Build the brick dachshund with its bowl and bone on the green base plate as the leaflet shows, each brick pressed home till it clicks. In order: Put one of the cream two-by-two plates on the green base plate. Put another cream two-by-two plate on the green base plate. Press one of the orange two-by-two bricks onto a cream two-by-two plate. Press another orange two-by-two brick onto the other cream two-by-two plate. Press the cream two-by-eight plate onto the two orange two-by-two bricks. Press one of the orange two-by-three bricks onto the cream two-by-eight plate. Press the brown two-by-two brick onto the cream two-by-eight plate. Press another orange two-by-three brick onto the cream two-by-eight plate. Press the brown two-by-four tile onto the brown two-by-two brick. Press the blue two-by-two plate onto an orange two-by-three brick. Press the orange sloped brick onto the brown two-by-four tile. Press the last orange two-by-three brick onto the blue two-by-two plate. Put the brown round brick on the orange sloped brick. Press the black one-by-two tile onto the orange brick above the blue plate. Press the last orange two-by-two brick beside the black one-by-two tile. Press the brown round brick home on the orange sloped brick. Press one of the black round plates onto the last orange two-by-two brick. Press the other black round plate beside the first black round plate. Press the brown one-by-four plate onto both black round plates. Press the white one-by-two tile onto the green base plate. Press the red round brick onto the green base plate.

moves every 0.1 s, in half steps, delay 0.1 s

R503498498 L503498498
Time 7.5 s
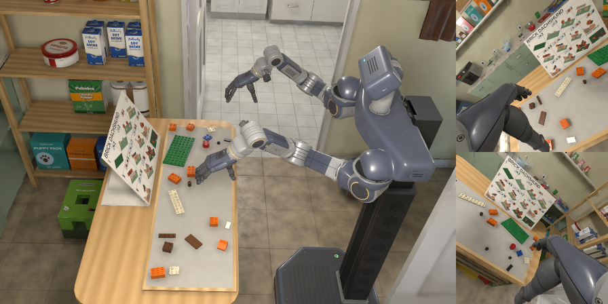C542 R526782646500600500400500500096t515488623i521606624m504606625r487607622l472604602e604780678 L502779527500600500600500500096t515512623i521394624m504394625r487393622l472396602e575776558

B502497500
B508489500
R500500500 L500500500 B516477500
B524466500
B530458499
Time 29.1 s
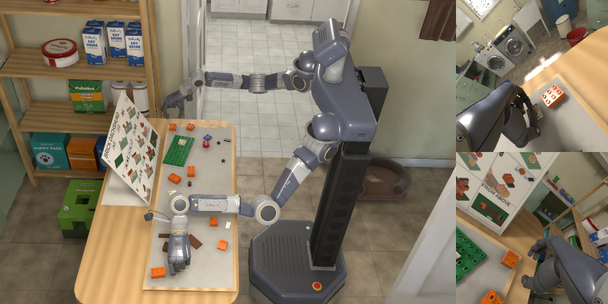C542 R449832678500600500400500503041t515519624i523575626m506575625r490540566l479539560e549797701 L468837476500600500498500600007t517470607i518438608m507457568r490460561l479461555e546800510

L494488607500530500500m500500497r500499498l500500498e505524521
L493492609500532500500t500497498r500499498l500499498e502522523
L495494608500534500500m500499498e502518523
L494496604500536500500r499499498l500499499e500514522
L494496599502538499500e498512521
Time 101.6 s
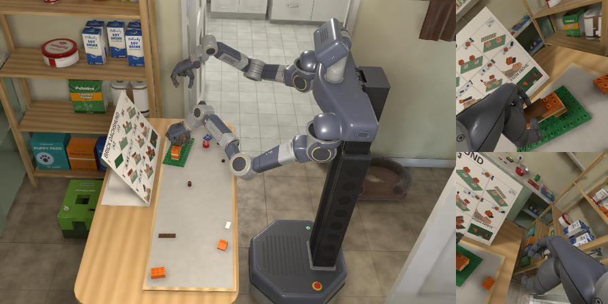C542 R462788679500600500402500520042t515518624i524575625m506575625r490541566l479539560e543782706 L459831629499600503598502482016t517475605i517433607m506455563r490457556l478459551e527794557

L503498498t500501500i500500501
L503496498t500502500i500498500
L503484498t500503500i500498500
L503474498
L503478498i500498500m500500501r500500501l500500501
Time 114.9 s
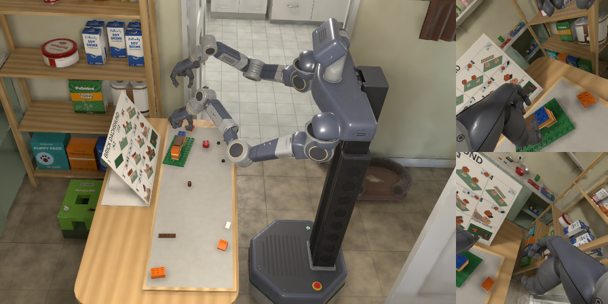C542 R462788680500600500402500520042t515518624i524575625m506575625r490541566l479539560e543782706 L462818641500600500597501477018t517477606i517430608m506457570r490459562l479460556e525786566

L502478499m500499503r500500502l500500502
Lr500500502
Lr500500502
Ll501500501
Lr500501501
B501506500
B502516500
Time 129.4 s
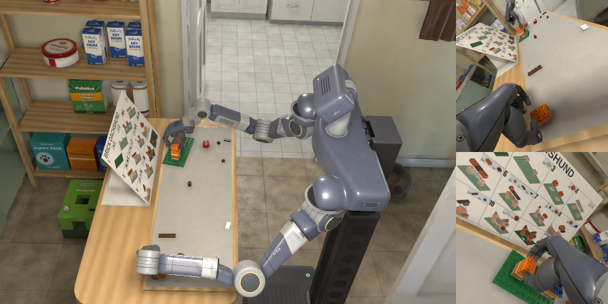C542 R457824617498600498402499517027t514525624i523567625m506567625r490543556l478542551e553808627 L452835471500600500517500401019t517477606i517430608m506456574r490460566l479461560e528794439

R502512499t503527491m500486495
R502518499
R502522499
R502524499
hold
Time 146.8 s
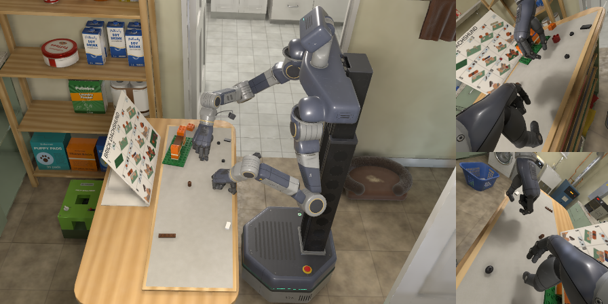C542 R489831608501600501474501403026t515526624i524567625m506567625r490540566l478539560e531808698 L511835563499600501583501444023t516480606i517427607m506457574r490460566l479461559e594825543

R458498405 L516510481e486526564
R459498409 L508504497e491510528
R465498417 Le496500501
R470498428
R476502444
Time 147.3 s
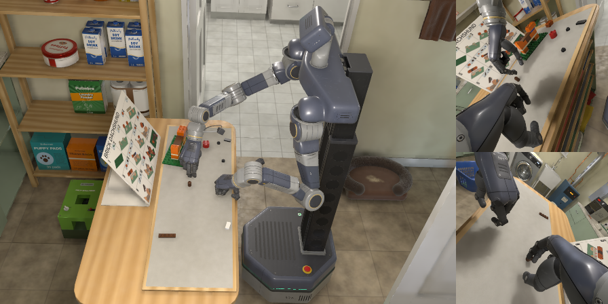C542 R478830583500600501474501403026t515526624i524567625m506567625r490540566l478539560e520797676 L513837559500600500582500443023t516480606i517427607m506457574r490460566l479461559e594829554

R481504462
R490504482
hold
hold
hold
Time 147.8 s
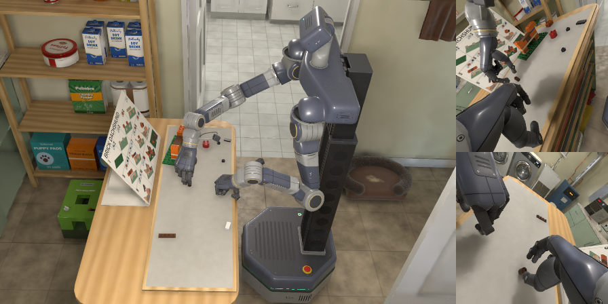C542 R475831576500600500474500403026t515526624i524567625m506567625r490540566l478539560e519792667 L513837559500600500582500443023t516480606i517427607m506457574r490460566l479461559e594829553

hold
hold
R501500504
R502500506 L502500503
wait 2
L501498502
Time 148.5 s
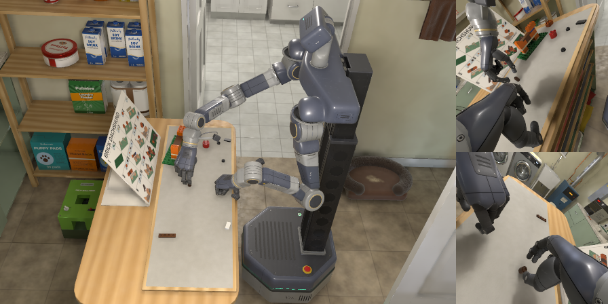C542 R475831576500600500474500403026t515526624i524567625m506567625r490540566l478539560e519793667 L513837559500600500582500443023t516480606i517427607m506457574r490460566l479461559e594829554

hold
R499504503
R499516506
R500526507
R500528507
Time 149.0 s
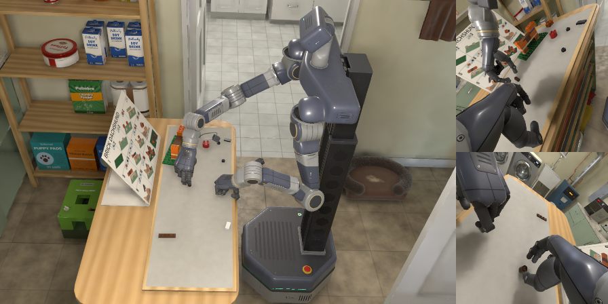C542 R474833577500600500474500403026t515526624i524567625m506567625r490540566l478539560e519793667 L513837559500600500582500443023t516480606i517427607m506457574r490460566l479461559e594829553

R501524504
R502516503
R501508502
R501502502
hold
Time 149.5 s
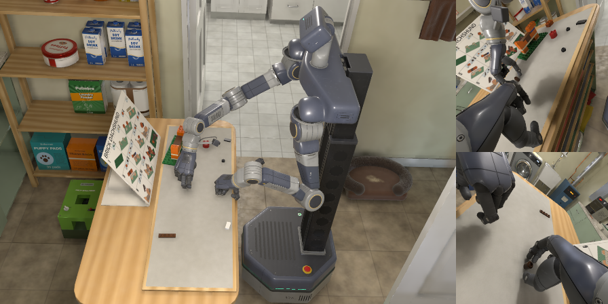C542 R474839577500600500474500403026t515526624i524567625m506567625r490540566l478539560e521796668 L513837559500600500582500443023t516480606i517427607m506457574r490460566l479461559e594829553

hold
hold
Rt500505500i500496500m500495500 L502484503
L502468503500502500500
Rt500505500i500496500m500494500 L503458501
Rt500504500i500496500m500494500 L503454501
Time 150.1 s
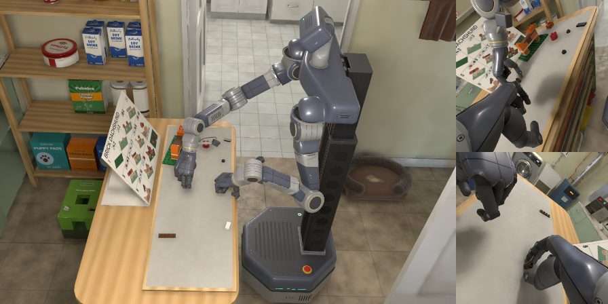C542 R474839577500600500474500403019t515530624i524564625m506563626r490540566l478539560e521796668 L513834560500600500582500443023t516480606i517427607m506457574r490460566l479461559e593828549

Rt500504500i500496500m500494500 L502458503
Rt500504500i500496500m500494499 L502466503
Rt500499500i500496500m500494499 L502480503
R502494503t500503499i499499500m500498499
R502474503t501510497i499498499m500497498r500500498l501500499
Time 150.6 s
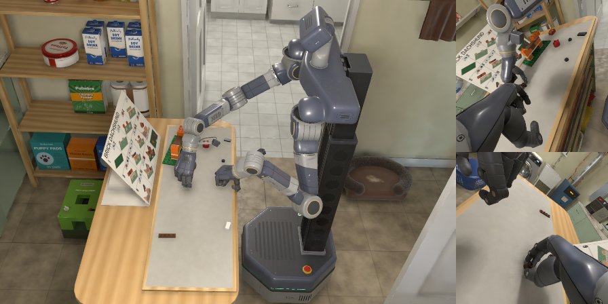C542 R474839577500600500474500403010t515533625i524559625m507556626r490540566l478539560e521796668 L513824560500600500582500442023t516480606i517427607m506457574r490460566l479461559e589824539

R498452508t502518494i499496498m499495497r500500497l501500497e486478507
R488442535t501518494i499493497m499493496r500500497
R476444568500498500500t501515495i498491497m499492497r500500497l501500497
R467450589499496498500i498489496m500494497r500500497
R464456596499494498500r500500497l501501498
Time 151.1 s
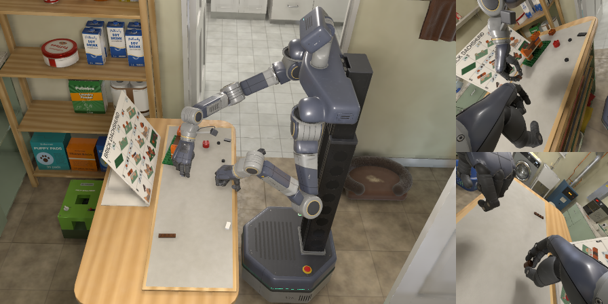C542 R471828585500600500475500403005t515537623i524561625m506554624r490540562l479539556e518792673 L513824559500600500582500442023t516480606i517427607m506457574r490460566l479461559e589824539

R463458594502494499500r500500497l500500498
R464460588502494499500e491476543
R470466579500496500500m500495498r500501497l500500498
R475474566
R485494545500498500500
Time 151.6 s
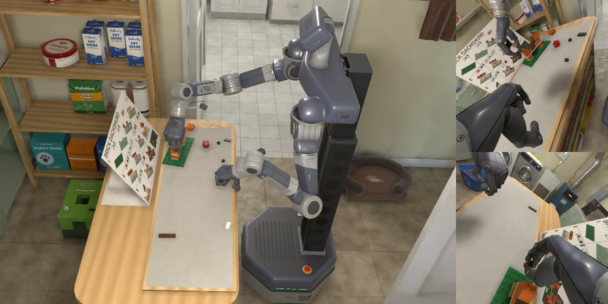C542 R461817609500600500479500402005t515537624i525560625m506554624r490540558l479539553e516789686 L513824560500600500582500442023t516480606i517427607m506457574r490460566l479461559e589824539

R494510526r499501499l500501499
R498512511
hold
Rt500514495r500502499l500501499
hold
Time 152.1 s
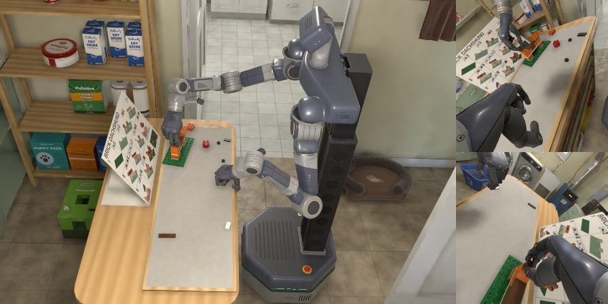C542 R458818615500600500480500402005t516537624i525560625m506554625r490541557l478540552e517789689 L513824560500600500582500442023t516480606i517427607m506457574r490460566l479461559e589824539

hold
hold
R500500507493500500500
R499500513484500501500
R499500513487500502500
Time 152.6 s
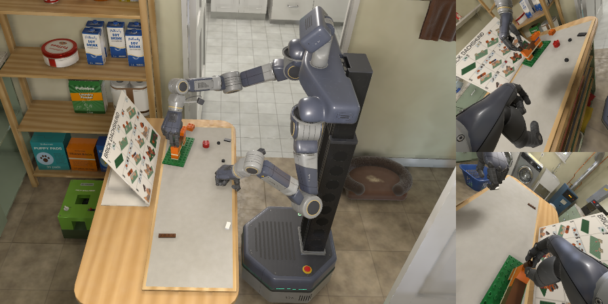C542 R458818615500600498480498402005t515537624i525560625m506554625r490543556l478541551e517789689 L513824560500600500582500442023t516480606i517427607m506457574r490460566l479461559e589824539

R502502506493500500500
R501502502
R501504502
hold
hold
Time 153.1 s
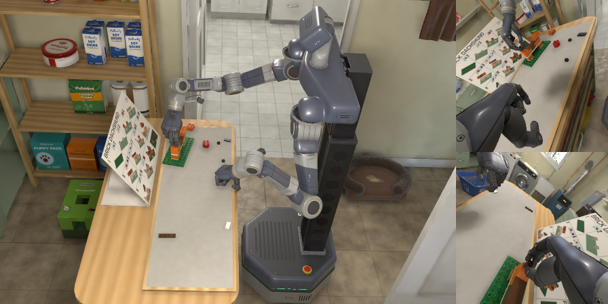C542 R458819617500600491480491402005t515537624i525560625m506554625r490543556l478541551e519792691 L513824560500600500582500442023t516480606i517427607m506457574r490460566l479461559e589824539

hold
R503502501
R503504501
R503506501
R503510501
R503512501
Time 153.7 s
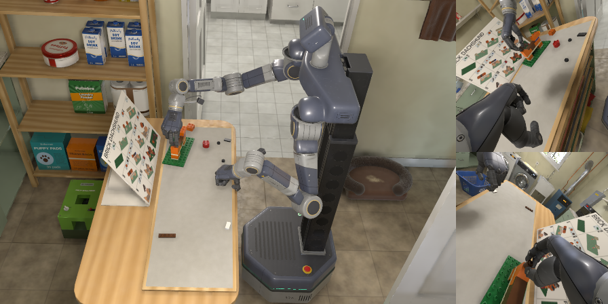C542 R458819616500600491480491402005t515537624i525560625m506554625r490543556l478541551e519793691 L513824560500600500582500442023t516480606i517427607m506457574r490460566l479461559e589824539

R503514501 L500500500
hold
Ri497489496m500497498l500501500
hold
hold
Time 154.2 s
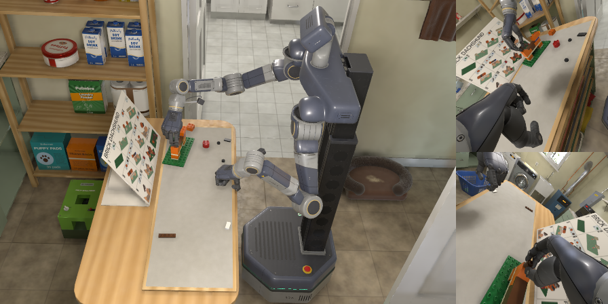C542 R458819616499600491480491402005t515537624i525560625m506553624r490543556l478542551e519793691 L513824560500600500582500442023t516480606i517427607m506457574r490460566l479461559e589824539

R501506502
R501500502t501514495m500498500
R503496501
R503496501
R504496502
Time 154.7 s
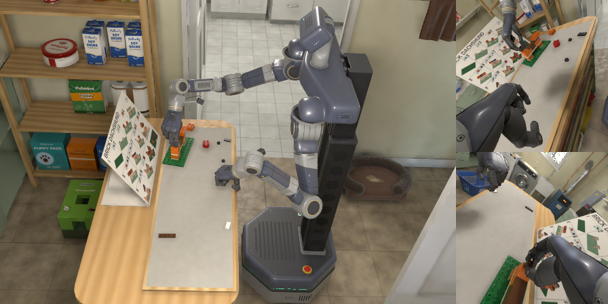C542 R458819616500600491480491402005t515537623i524560625m506553624r490543556l478542551e519793691 L513824559500600500582500442023t516480606i517427607m506457574r490460566l479461559e589824539

hold
hold
R501498502
hold
R501500502
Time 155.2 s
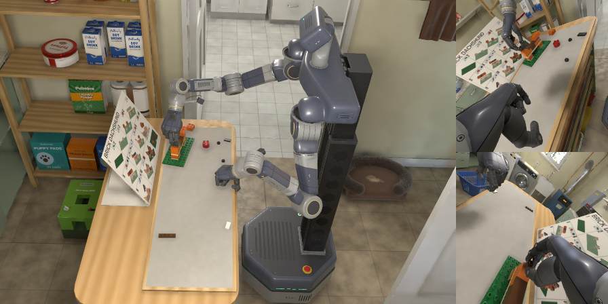C542 R458819616500600491480492402005t515537623i524560625m506554625r490543556l478542551e519793691 L513824559500600500582500442023t516480606i517427607m506457574r490460566l479461559e589824539

R503504501
R503506501
R503508501
R503510501
R503512501
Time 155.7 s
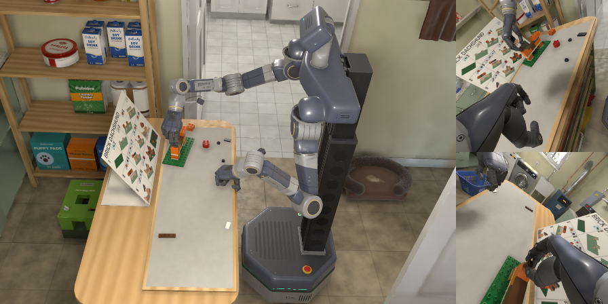C542 R458819616499600491480491402005t515537623i524560625m506553624r490543556l478542551e519793691 L513824560500600500582500442023t516480606i517427607m506457574r490460566l479461559e589824539

hold
hold
R503506501
R503500501
R503498501
R503496501
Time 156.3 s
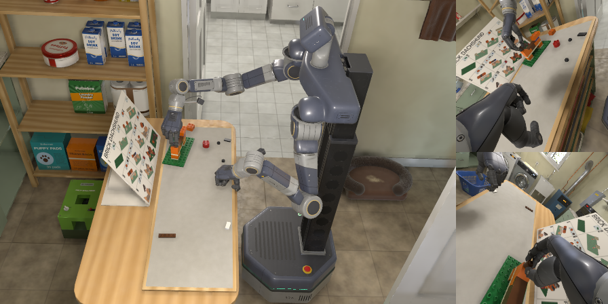C542 R458819616500600491480491402005t515536624i524560625m506553625r490543556l478542551e519793691 L513824560500600500582500442023t516480606i517427607m506457574r490460566l479461559e589824539

hold
hold
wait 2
R501494502
R502492503t502514495i497488495
hold
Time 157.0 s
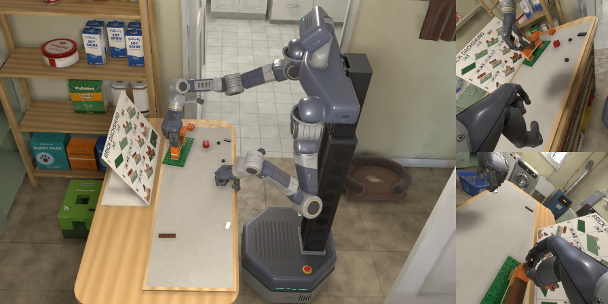C542 R458819616500600491480492402005t515537624i524560625m506553625r490543556l478542551e519793691 L513824559500600500582500442023t516480606i517427607m506457574r490460566l479461559e589824539

R502498503
R502500503
R502504503
hold
hold
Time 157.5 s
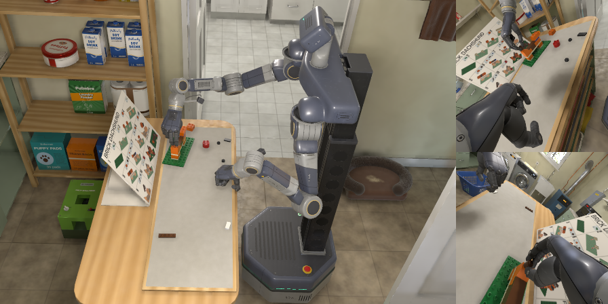C542 R458819617500600491480491402005t515536624i523560625m506553625r490543556l478542551e519793691 L513824560500600500582500442023t516480606i517427607m506457574r490460566l479461559e589824539

hold
hold
R503496501
R502496499
hold
R500502500
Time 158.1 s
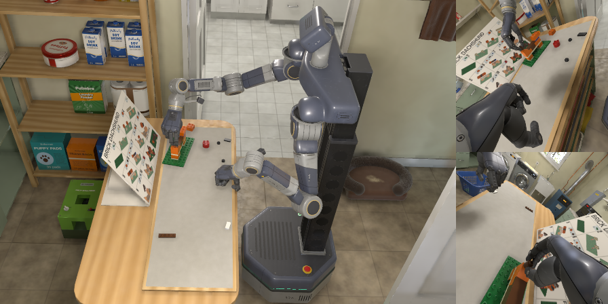C542 R458818616500600491480491402005t515536624i523560625m506553625r490543556l478542551e519793691 L513824560500600500582500442023t516480606i517427607m506457574r490460566l479461559e589824539

hold
R503502501
hold
hold
hold
R501502502m500499500
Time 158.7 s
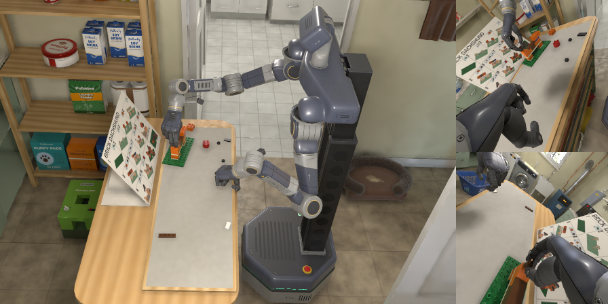C542 R458819616500600491480491402005t515536624i523560625m506553625r490543556l478542551e519793691 L513824560500600500582500442023t516480606i517427607m506457574r490460566l479461559e589824539

R501506502
R503508501
R504510502
R503512501
R503512501
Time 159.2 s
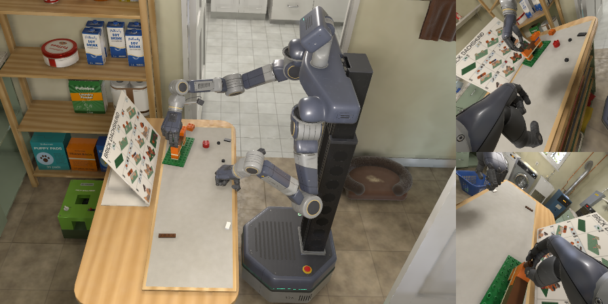C542 R458820616499600491480491402005t515536624i523560625m506553625r490543556l478542551e519793691 L513824560500600500582500442023t516480606i517427607m506457574r490460566l479461559e589824539

hold
hold
R504506502
R504500502e498494504
R503498501
R503496501
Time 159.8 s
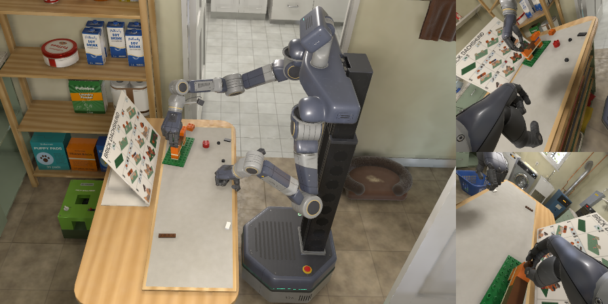C542 R458820616500600491480491402005t515536624i523560625m506553624r490543556l478542551e519793691 L513824560500600500582500442023t516480606i517427607m506457574r490460566l479461559e589824539

R504496502
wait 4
Rt501514495
R501500502
R501504502
R503506501
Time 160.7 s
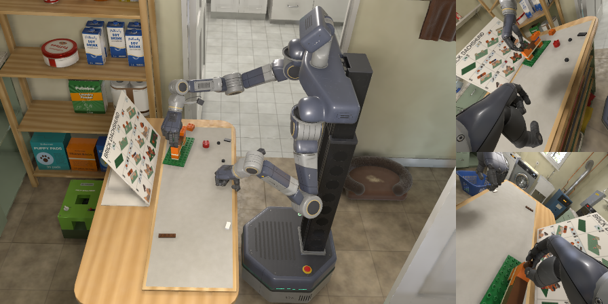C542 R458820616500600491480491402005t515536624i523560625m506553625r490543556l478542551e519793691 L513824559500600500582500442023t516480606i517427607m506457574r490460566l479461559e589824539

R503508501
R503510501
hold
Ri499488496m500501501
hold
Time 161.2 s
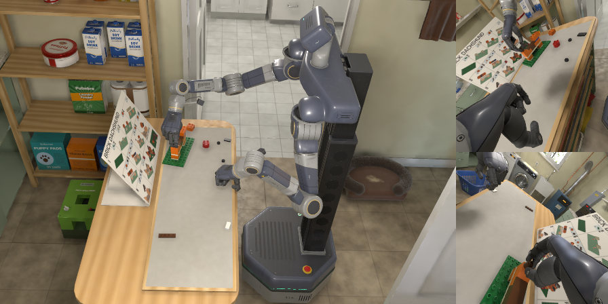C542 R458820616499600491480491402005t515536624i523560625m506553624r490543556l478542551e519793691 L513824560500600500582500442023t516480606i517427607m506457574r490460566l479461559e589824539

hold
R501504502t500507498i498495498
R501500502t501500500i499500500m500499500
R503498501t500498500i499502500m500501500
R503494501t500497500i500503500m500503500
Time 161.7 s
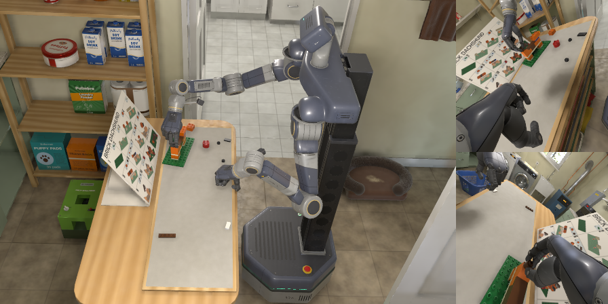C542 R458820616500600491480491402006t514535624i524560625m506553624r490543556l478542551e519793691 L513824560500600500582500442023t516480606i517427607m506457574r490460566l479461559e589824539

R504480502t500497500i500504500m500505500
R504464502t500494500i500507500m500512500r500499502l500499501
R502456503i500505500r500500504l501497503
R501458502t501496500i500501500m500508501r500499504l501498506
R503474501i500499500r500497504l500500504
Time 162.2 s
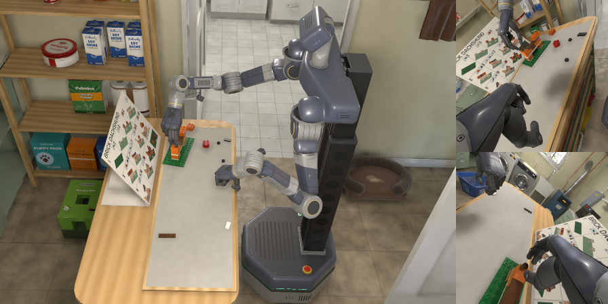C542 R458814616500600491480491402022t514529624i524568625m506564624r490543558l478541552e518790691 L513824559500600500582500442023t516480606i517427607m506457574r490460566l479461559e589824539

Rr500497504l500500503
Rr500499505
Ri500501500l500500502
Rr500500501l501500502
Rt499495502i499506502m500497498
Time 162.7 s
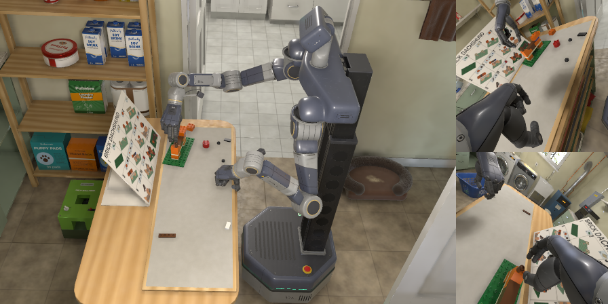C542 R458811616500600491480491402025t515527624i524567625m506567625r490540565l478540558e517789691 L513824560500600500582500442023t516480606i517427607m506457574r490460566l479461559e589824539

Rt499484503i497518503m499484486
Rt500472501i495526501m499479470r500500501l500499501
Rt501469498i496530497m500483460
Rt501477496i494520496m501493467
Rm501498484
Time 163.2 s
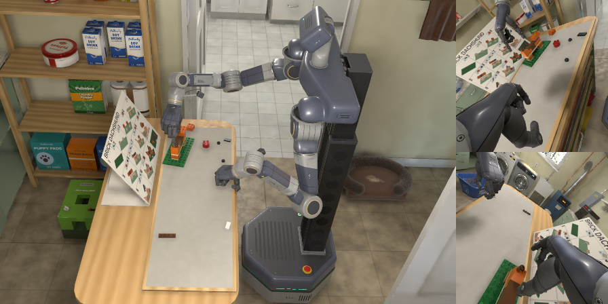C542 R458811616500600491480491402062t515495625i519601626m505544586r490540566l478539560e517789691 L513824560500600500582500442023t516480606i517427607m506457574r490460566l479461559e589824539

Rm501499494
Rm500500497
hold
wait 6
R506500523t500512502i500494502 L503502522500498500500
R510502549500502500500t500516501i500489502 L503504549500496500500
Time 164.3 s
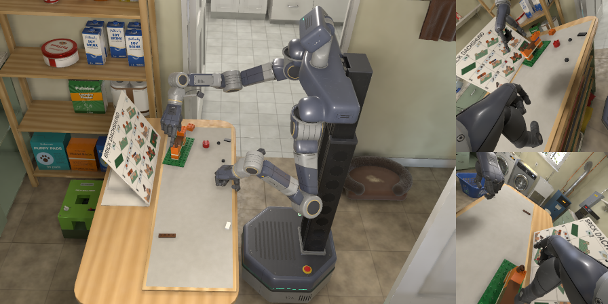C542 R458811616500600491480491402072t515488623i515605624m506543574r490540566l478539560e517789691 L513824559500600500582500442023t516480606i517427607m506457574r490460566l479461559e589824539

R513504579500504500500t500515497i500488501e522518553 L503508578500494500500
R517504598503504501500t500511491i500489496e526518562 L502510598498492501500e491520543
R521506607504504499500t501512484i500491491e533520562 L503512610498490501500e490520548
R521506607504506499500t501510486i501488483e536518558 L504512611501488502500e485518549
R519506608504508499500t501512491i501489486e538516554 L505512609501488502500e482516547
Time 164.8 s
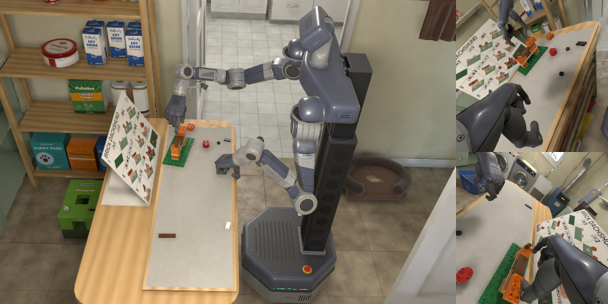C542 R461812637499600493477493403039t516511615i515586621m506543574r490540566l478539560e523794704 L513827581500600500585500448023t516480606i517427607m506457574r490460566l479461559e587829549

R519506604504508499500t500504497i501490492e537514550 L503512605500488500500e475512542
R516506593504506499500t500505499i500497498 L503510595500488500500e472506534
R515510582504504499500i501496500 L504510583500488500500e462502512
R515516575503504498500i500497500 L502512577500488500500e445496494
R514528569503504498500 L502512579500490500500e428490491
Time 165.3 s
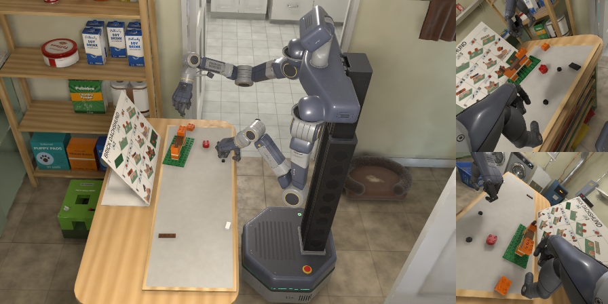C542 R466814664499600496471496404022t517522606i517573608m506543574r490540566l478539560e534798717 L514830608500600500591500458023t516480606i517427607m506457574r490460566l479461559e580831559

R512538567504506499500t500499500i500498499 L502510584501490502500e408482491
R512544567t500499500i500499500 L503510588501490502500e396476504
R513544564503504501500t500502499i500497499m500500499r500501499l500500499 L503510595501490502500e398474532
R512540555t500501500i500501500m501500500r500501500l501500500 L504510597503490501500e414474552
R510534542502502499500m501500500 L505510591502492499500
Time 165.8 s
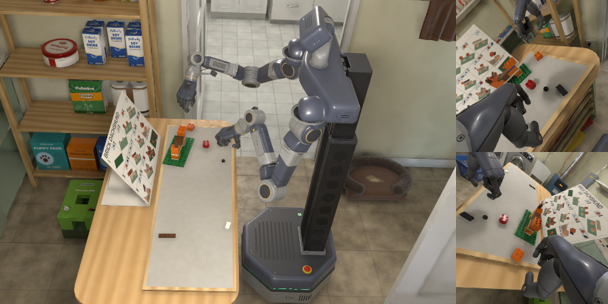C542 R469825683499600499467499406019t517523606i517569607m506543574r490540566l478539559e543803723 L513834631500600499595500467023t516480606i517427607m506457574r490460566l479461559e555826560

R507522524m500500501r500500501 L505510574500494500500
R504510509 L504512555
L504510534
L505504514503500501500
hold
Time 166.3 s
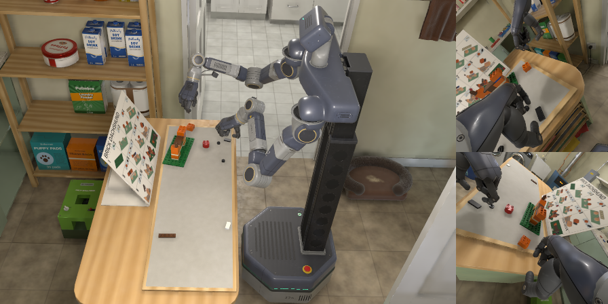C542 R470830690500600500466500406019t517523606i517571607m506543575r490540566l479539560e547805724 L514837649500600499596500472023t516480606i517427607m506457574r490460566l479461559e544822572

hold
hold
hold
R502498496
R503496493 L501498494
hold
